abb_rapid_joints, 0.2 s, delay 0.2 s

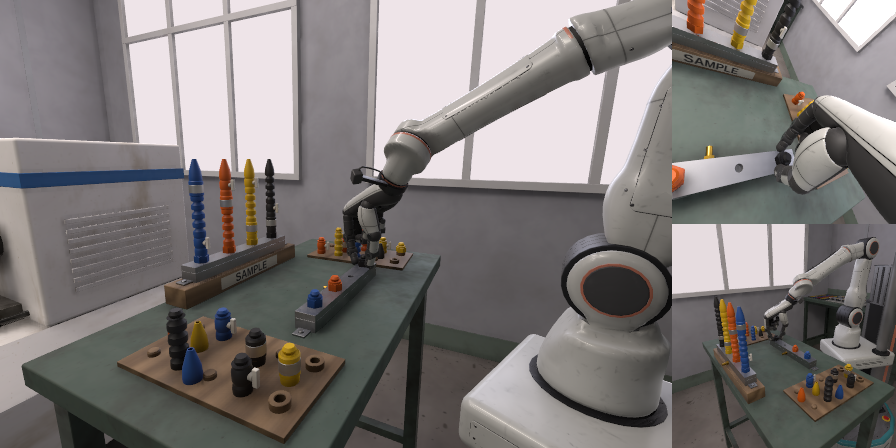R joints -13 -16 134 -40 36 39, 511 65 871, 0 1 -100, 97 -23 0, 10, tips 13 42 175, 25 84 178, 9 62 101, -14 57 89, -31 58 80. Torso joints 352. Base. Camera -11 609 1108, 73 -65 -20, -66 -75 1
MoveAbsJ [-12.8,-15.6,134.0,-39.8,35.8,39.4], vmax, fine, tool0;
g_MoveTo 10.2;
Set_thumb [12.5,41.7,175.3];
Set_index [25.4,83.9,178.1];
Set_middle [9.3,62.5,101.3];
Set_ring [-13.6,57.3,89.2];
Set_little [-30.6,57.7,79.9];
Set_torso [351.5];
Set_base [0.0,0.0,0.0];

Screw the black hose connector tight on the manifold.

MoveAbsJ [-13.0,-15.7,133.9,-41.9,37.4,41.1], vmax, fine, tool0;
g_MoveTo 16.5;
Set_thumb [21.5,38.0,175.4];
Set_index [22.4,89.0,177.6];
Set_middle [9.3,62.5,101.5];
Set_ring [-13.7,57.3,89.0];
Set_little [-30.0,57.8,79.2];
Set_base [-0.2,-0.6,-0.1];
